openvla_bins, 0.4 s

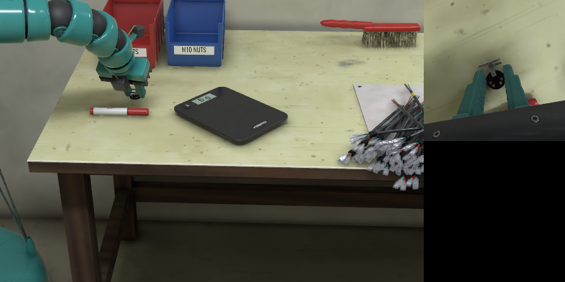R -180 -117 1560, 15 43 89, 97 13 -22, 24. Camera 731, 0 -86 -51

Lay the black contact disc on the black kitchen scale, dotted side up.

161 98 97 128 171 152 46
